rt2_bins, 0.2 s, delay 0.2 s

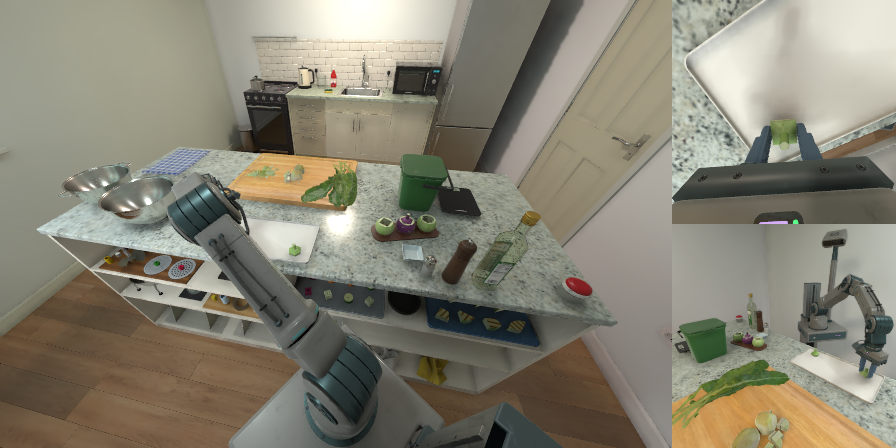R 705 -38 32, -1 -1 -100, -98 -21 1, 35. Base. Head -45 42. Camera -16 91 638, 53 -52 -67, -70 -71 0

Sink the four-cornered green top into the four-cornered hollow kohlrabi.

0 106 101 138 128 128 125 175 128 128 128 128 128
